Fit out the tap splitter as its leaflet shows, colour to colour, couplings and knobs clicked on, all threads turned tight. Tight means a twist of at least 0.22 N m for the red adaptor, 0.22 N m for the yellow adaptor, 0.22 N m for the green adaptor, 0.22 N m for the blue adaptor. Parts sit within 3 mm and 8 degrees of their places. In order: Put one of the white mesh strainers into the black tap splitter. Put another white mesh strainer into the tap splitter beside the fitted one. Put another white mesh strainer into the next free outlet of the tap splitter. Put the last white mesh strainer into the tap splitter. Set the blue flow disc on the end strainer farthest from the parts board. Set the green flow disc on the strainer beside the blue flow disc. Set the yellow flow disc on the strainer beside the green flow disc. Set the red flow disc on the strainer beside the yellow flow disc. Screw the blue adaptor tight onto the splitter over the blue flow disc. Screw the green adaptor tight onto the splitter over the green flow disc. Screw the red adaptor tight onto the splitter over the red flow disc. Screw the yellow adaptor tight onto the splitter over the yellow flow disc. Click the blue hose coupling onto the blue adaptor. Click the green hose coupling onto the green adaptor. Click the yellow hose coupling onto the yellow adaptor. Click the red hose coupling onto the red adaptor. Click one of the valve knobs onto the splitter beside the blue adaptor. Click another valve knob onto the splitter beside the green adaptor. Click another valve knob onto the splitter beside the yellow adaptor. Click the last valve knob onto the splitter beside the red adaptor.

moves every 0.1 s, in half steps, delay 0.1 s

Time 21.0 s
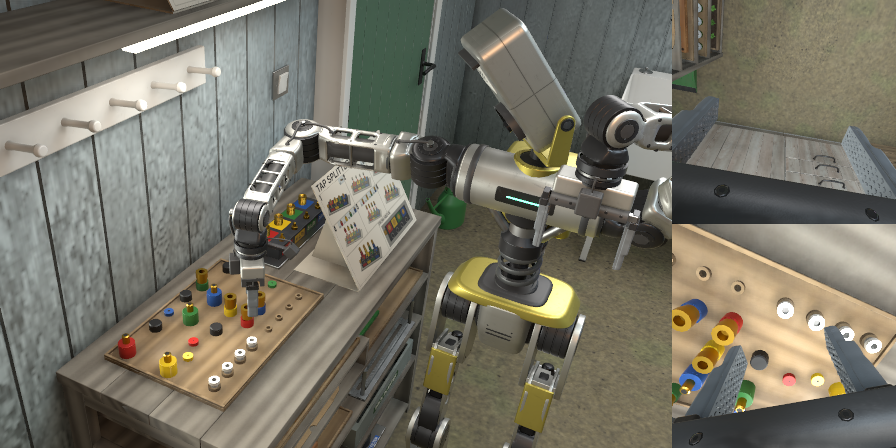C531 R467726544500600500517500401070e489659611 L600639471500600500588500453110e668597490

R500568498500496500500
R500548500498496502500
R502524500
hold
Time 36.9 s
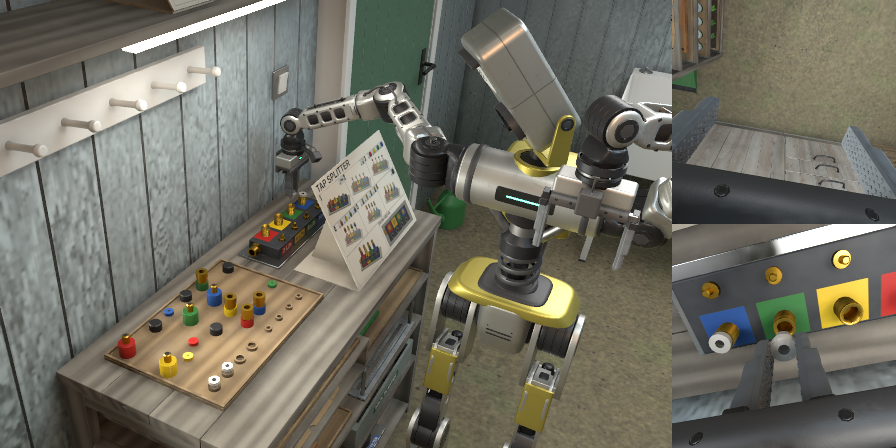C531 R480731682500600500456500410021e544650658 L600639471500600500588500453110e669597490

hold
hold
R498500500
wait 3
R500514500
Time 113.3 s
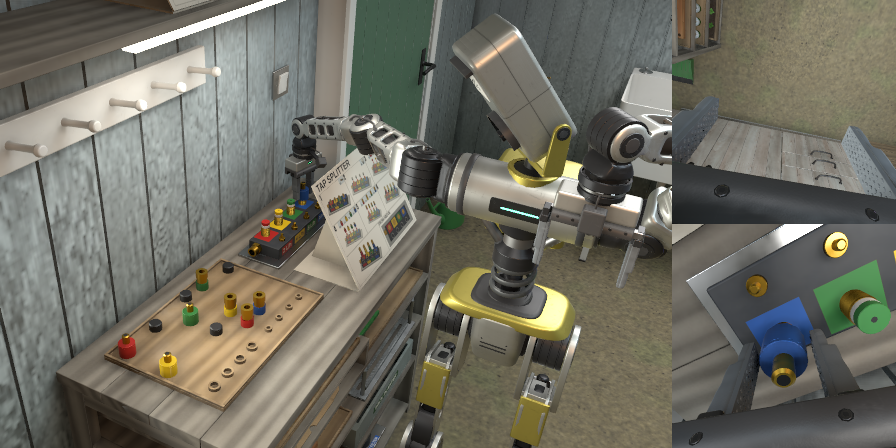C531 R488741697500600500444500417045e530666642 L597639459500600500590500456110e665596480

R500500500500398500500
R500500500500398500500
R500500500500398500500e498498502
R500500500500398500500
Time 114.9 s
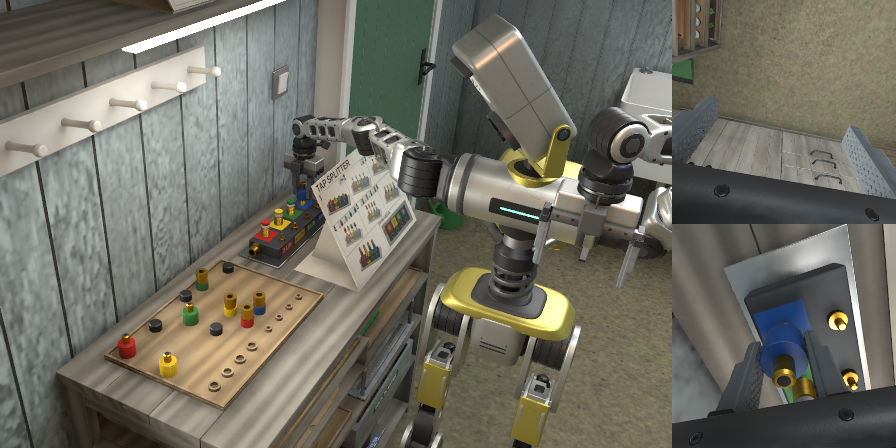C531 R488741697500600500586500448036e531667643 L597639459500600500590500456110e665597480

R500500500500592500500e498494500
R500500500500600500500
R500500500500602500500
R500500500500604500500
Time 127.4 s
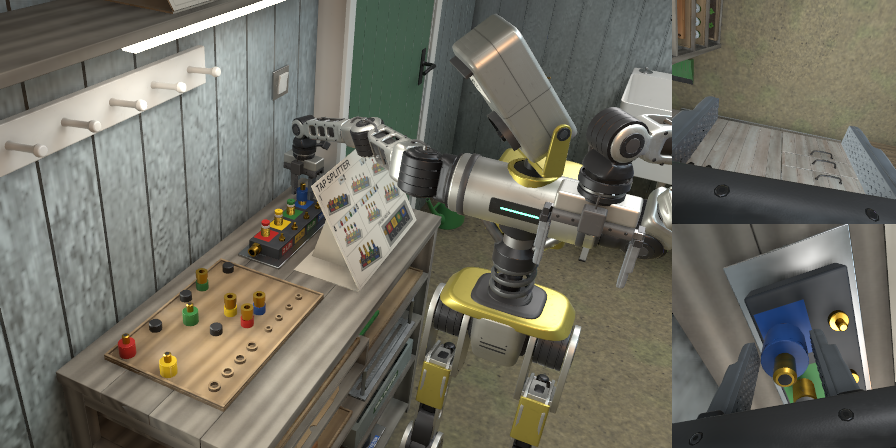C531 R488742698500600500586500448046e530668642 L597639459500600500590500456110e665597480

hold
hold
R498500500502508500500
R498500500502544500500
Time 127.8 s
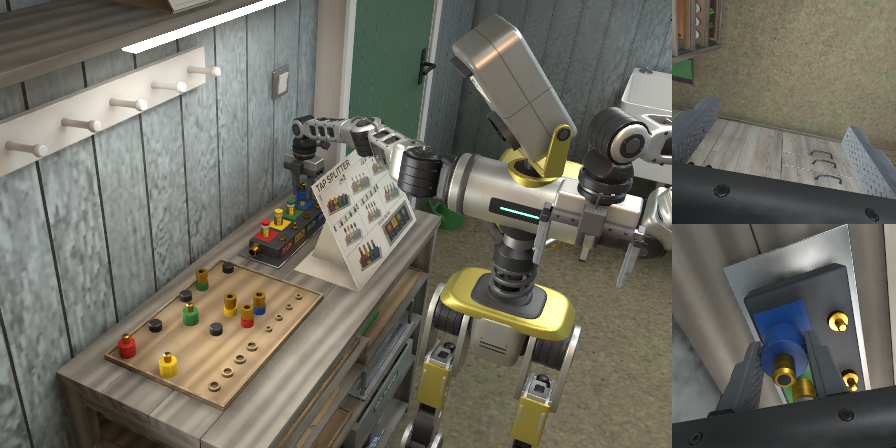C531 R488742697500600500586500449035e530668642 L597639459500600500590500456110e665597480

R498500500500582500500
R498500500500600500500e492494499
R498500502500602500500
R498500502500602500500
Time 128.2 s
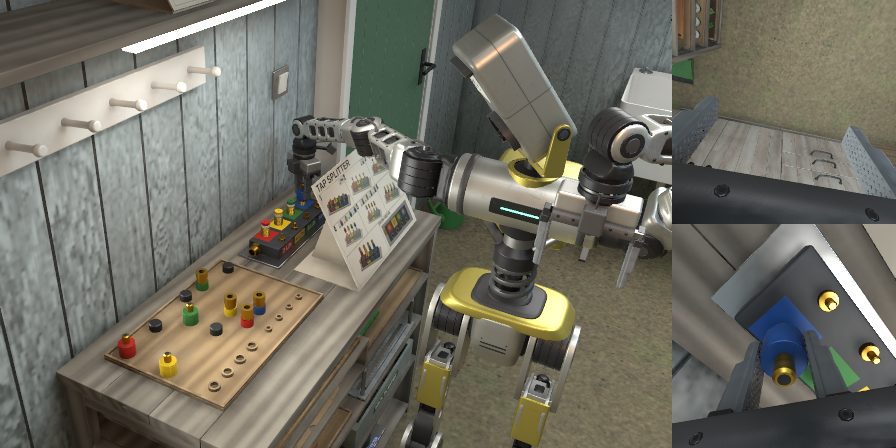C531 R488742697500600500549500413035e530667642 L597639459500600500590500456110e665597480

R498500502500602500500
R498500502500604500500
R498500502502604500500
R498500502502602500500
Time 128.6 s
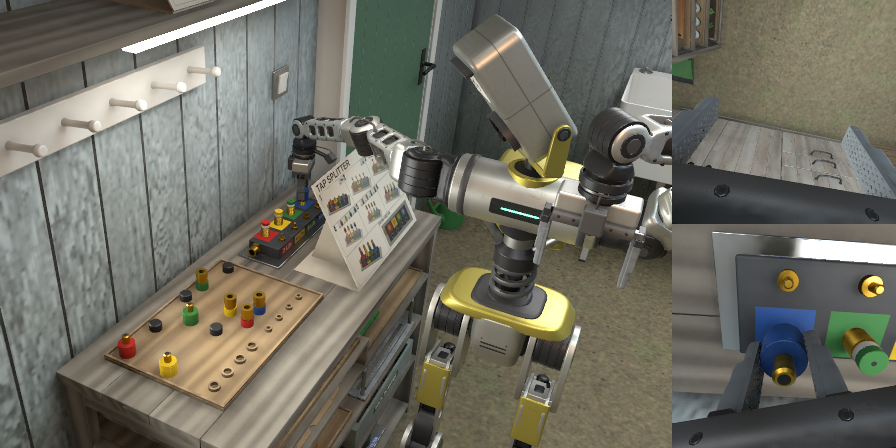C531 R488742697500600500484500401035e529667642 L597639459500600500590500456110e665597480

R498500502500602500500e494492497
R498500502500604500500
R498500502502604500500
R498500502502602500500
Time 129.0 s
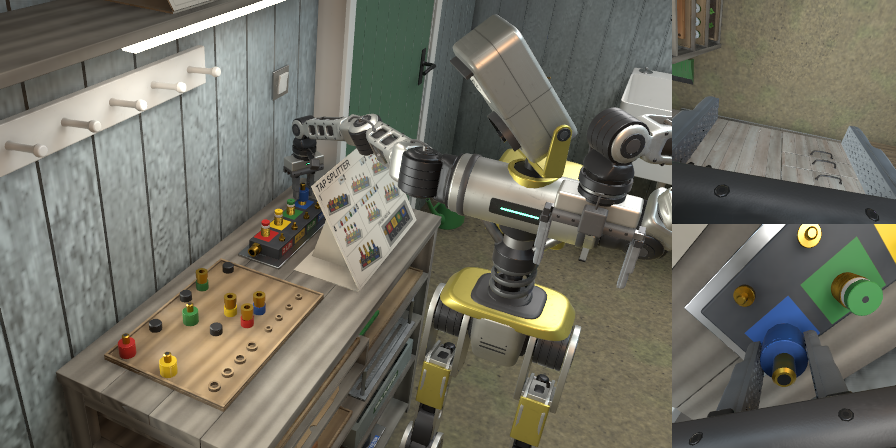C531 R488742697500600500414500450035e529666642 L597639459500600500590500456110e665597480

R498500502500602500500
R500500502500604500500
R500500502500604500500
R500500502500602500500e494494499
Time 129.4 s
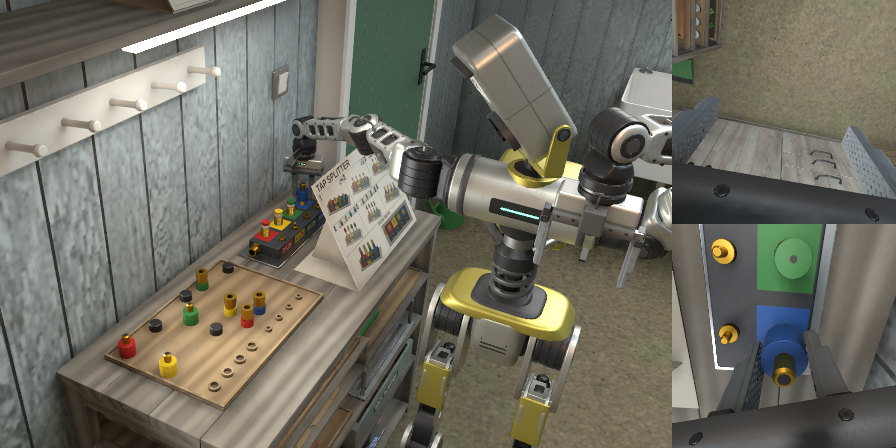C531 R488742697500600500401500515035e529666642 L597639459500600500590500456110e665597480

R500500502500602500500
R500500502500604500500
R500500502500604500500
R500500502500602500500
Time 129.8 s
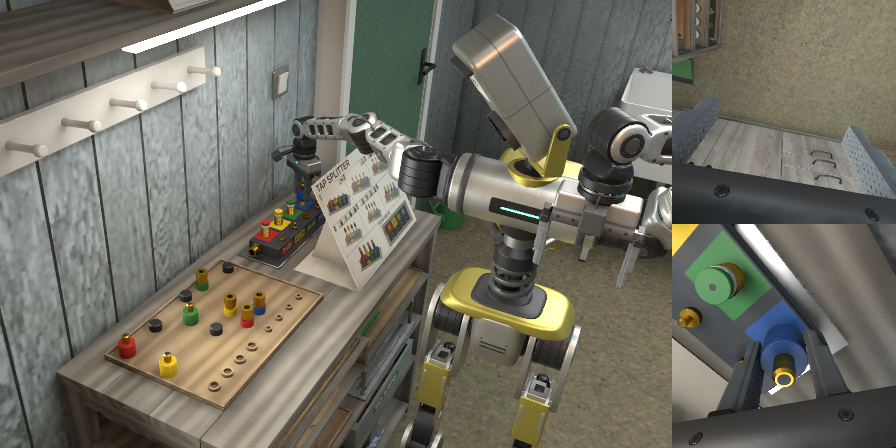C531 R488742697500600500449500586035e529665642 L597639459500600500590500456110e665596480

R500500502500596500500
R500500502500560500500
R500500502500522500500
hold
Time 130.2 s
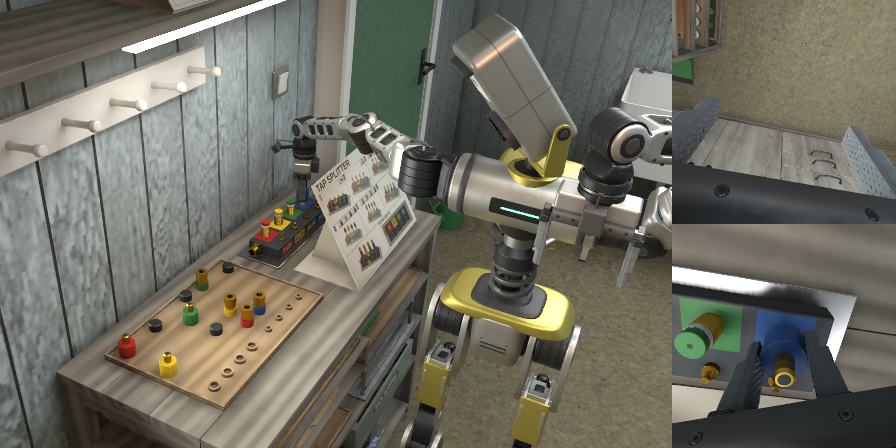C531 R488742697500600500509500600035e529665642 L597639459500600500590500456110e665596480

R500500502500504500500
hold
hold
R500500500500510500500
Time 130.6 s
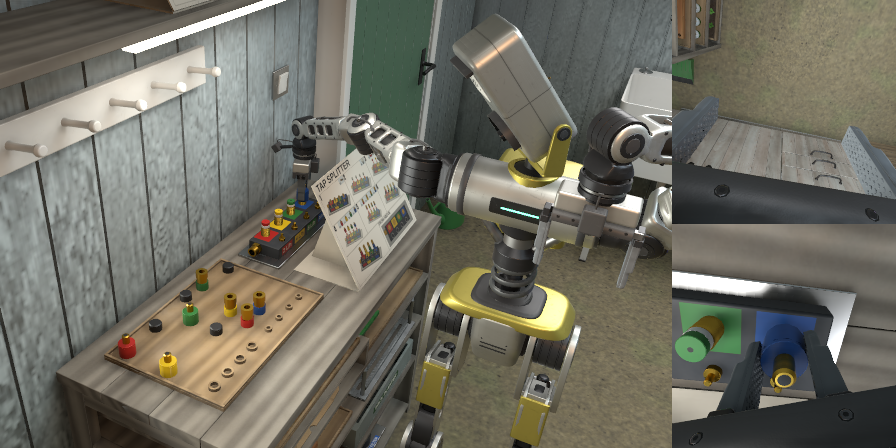C531 R488742697500600500511500599035e528665642 L597639459500600500590500456110e665596480

R500500500500518500500
R500500500500514500500
hold
R502500500500504500500
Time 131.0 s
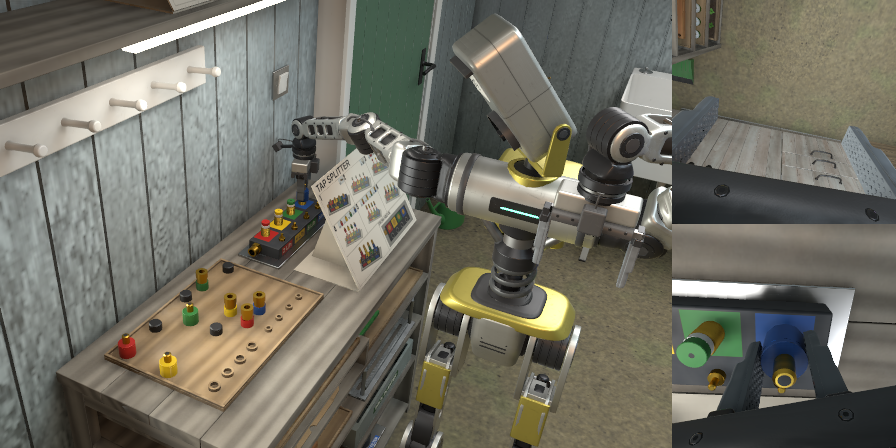C531 R488742697500600500518500598035e529665642 L597638459500600500590500456110e665596480

hold
R500500500500504500500
R500500500500510500500
R500500500500516500500e496494499
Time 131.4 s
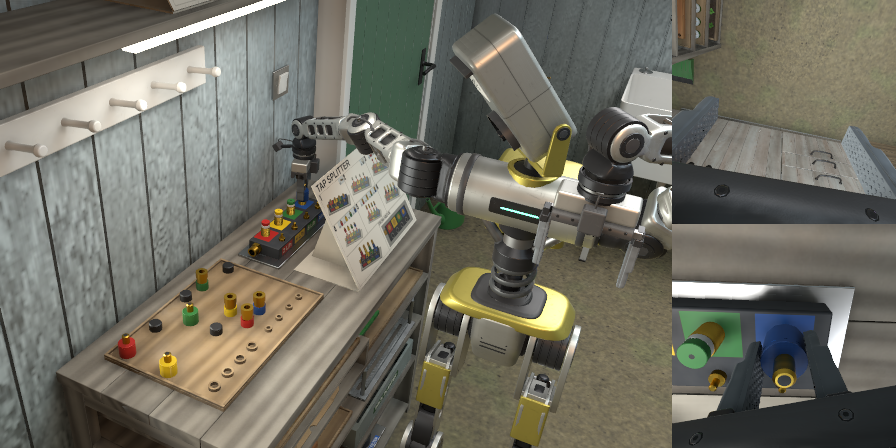C531 R488742697500600500519500598035e529665642 L597639459500600500590500456110e665596480

R500500500500514500500
hold
hold
R502500500500504500513
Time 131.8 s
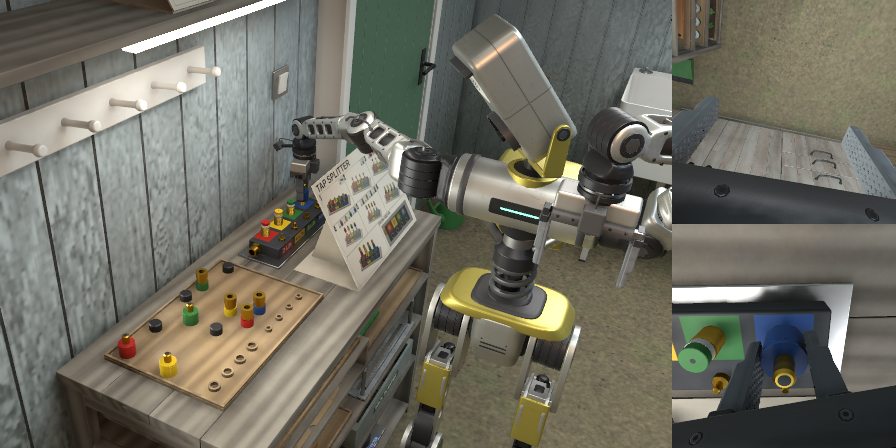C531 R488742697500600500525500597035e528664642 L597638459500600500590500456110e665597480

hold
hold
hold
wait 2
R498476500
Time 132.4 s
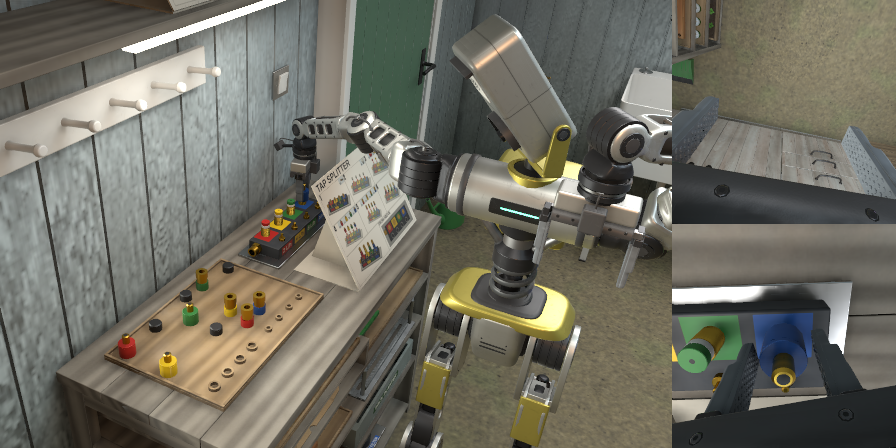C531 R488742697500600500526500597048e528664642 L597638459500600500590500456110e665597480

R498450500500500500504
R499432496
R494428485500498500500
R482452459500490500500
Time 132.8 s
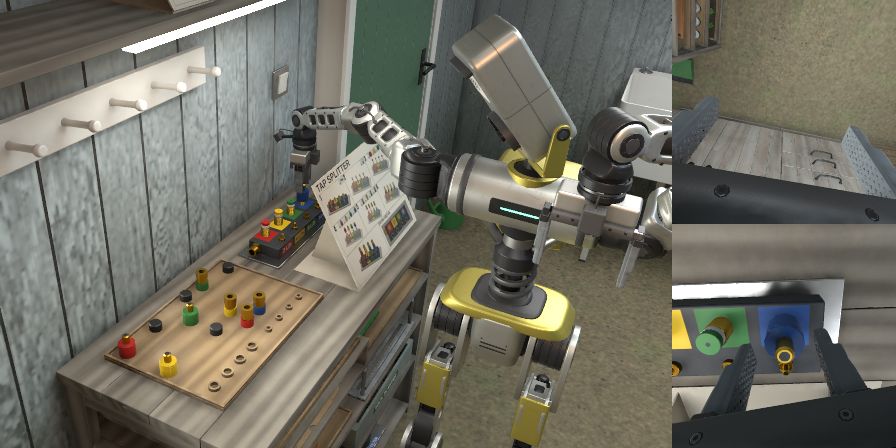C531 R487733697500600500526500596052e531657644 L597638459500600500590500456110e665597480

R468482430500478500500e516440499
R461502413500458500500e507450495
R458508404498440500500e495458491
R457510402498428500500e486464488
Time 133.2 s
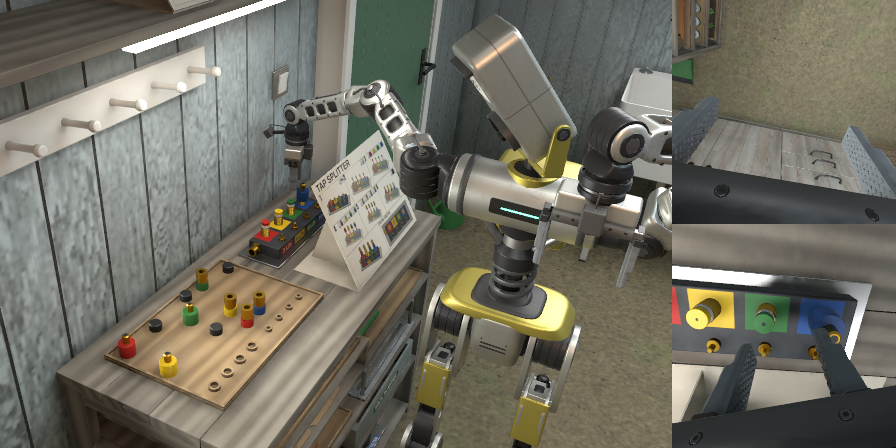C531 R482726684500600501509499600052e535644644 L597639459500600500590500456110e665597480

R457510402500420500500e481474489
R459510402500414500500
R459510402498410500500
R456510404498408500500
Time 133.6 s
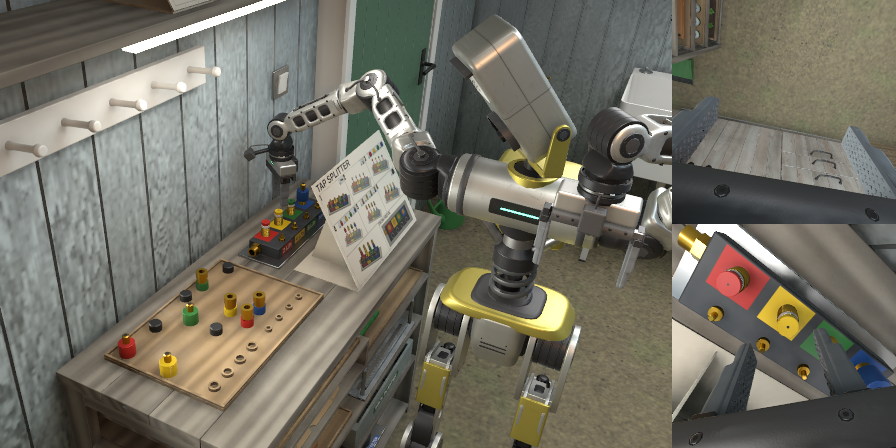C531 R473728665500600501458499591052e531637641 L597639459500600500590500456110e665597480

R456510404500406500500
R459510402500404500500
R459510402498404500500
R456510404498406500500
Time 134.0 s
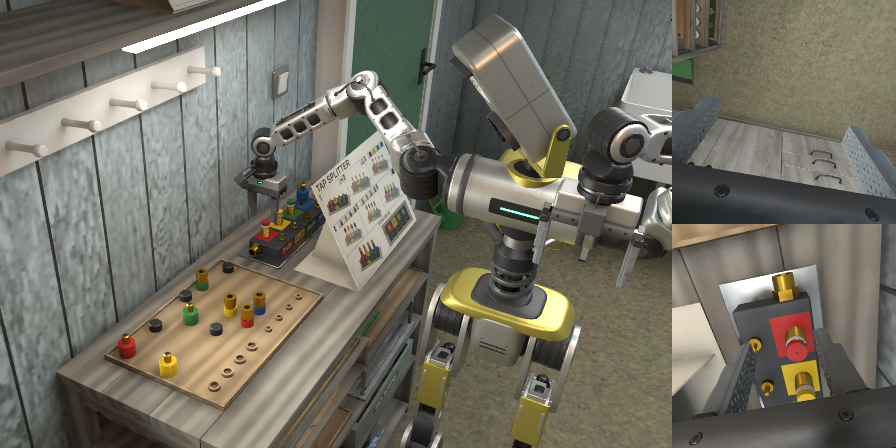C531 R463731641500600501405500533052e525638639 L597639459500600500590500456110e665597480

R456510404500410500500
R459510402500412500500
R458508404500416500500
R456508404500424500500
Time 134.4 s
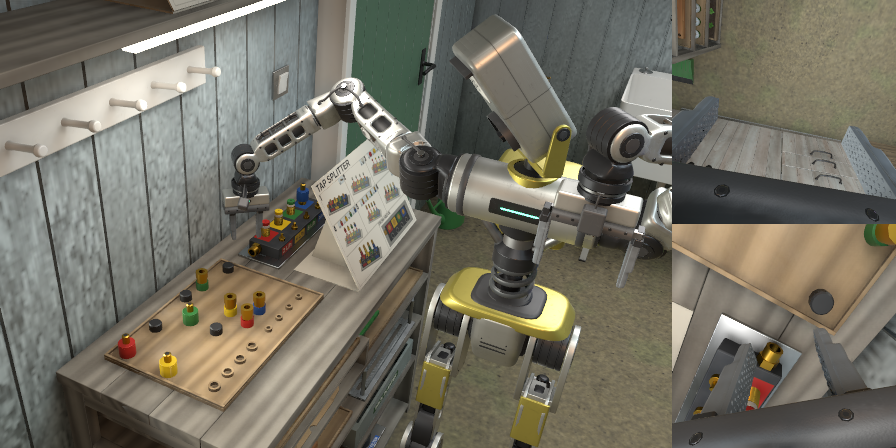C531 R454733619500600500407500464052e514642635 L597639459500600500590500456110e665597480

R456510404500432500500
R458510404500446500500
R458510404500462500500
R458510404500480500500
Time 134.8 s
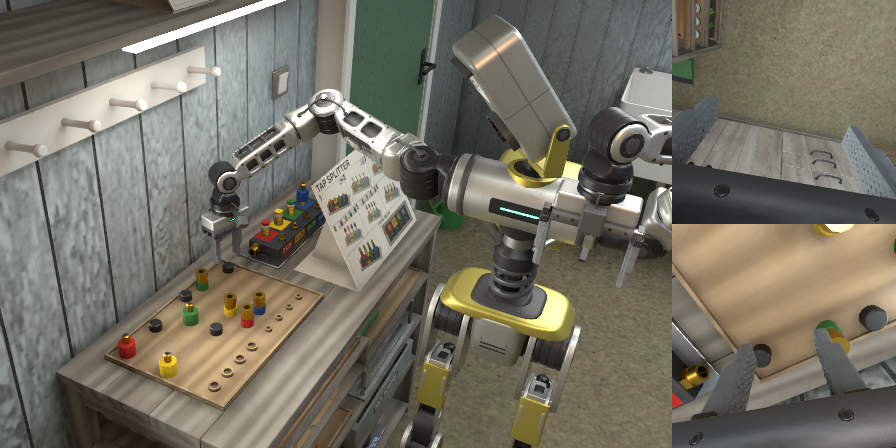C531 R444735598500600500437500422052e502647626 L597639459500600500590500456110e665597480

R459510402
R458510404
R458508406
R465506424
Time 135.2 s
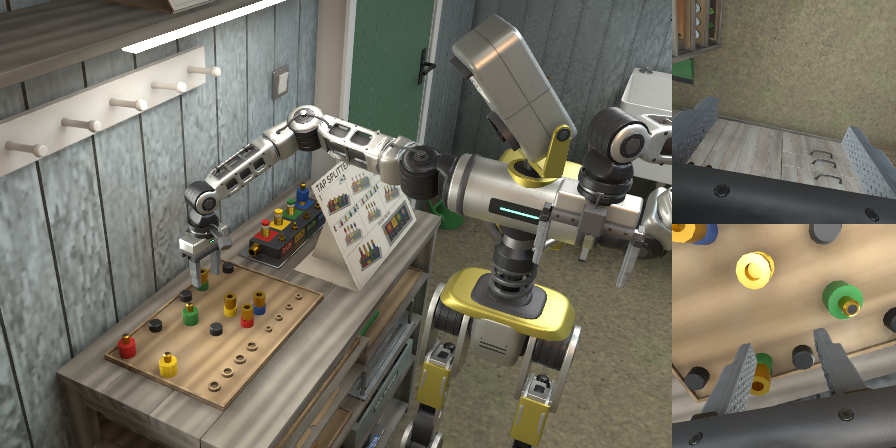C531 R435737577500600500444501417052e490653612 L597639459500600500590500456110e665597480

R476506444
R488502472
R495500491
hold
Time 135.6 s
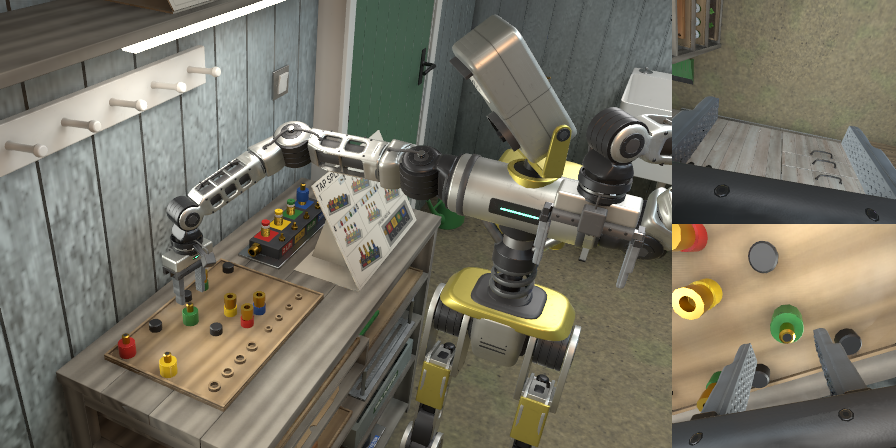C531 R430738564500600500444501417052e485657602 L597639459500600500590500456110e665597480

hold
R498524502
R495546503
R498556502
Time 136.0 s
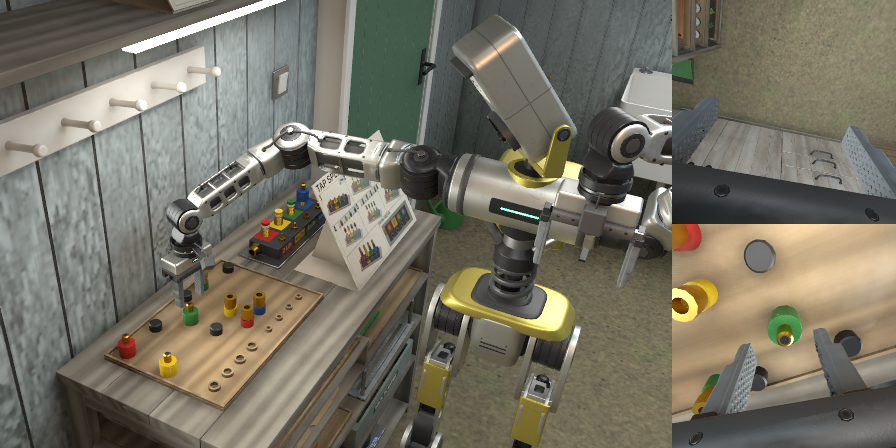C531 R429742564500600500444500417052e484658601 L597638459500600500590500456110e665597480

R500554500
R502544500
R500530500
R500518500
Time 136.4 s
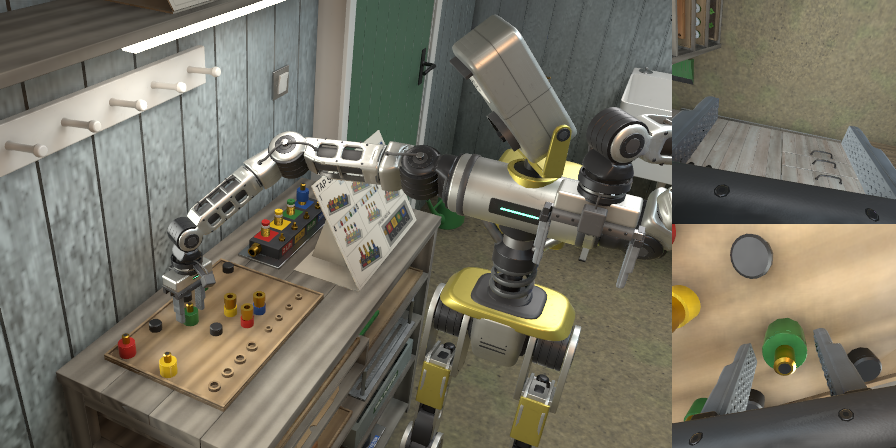C531 R429751564500600500444500417052e483661597 L597639459500600500590500456110e665597480

R500512500
hold
hold
R500500500500500500474
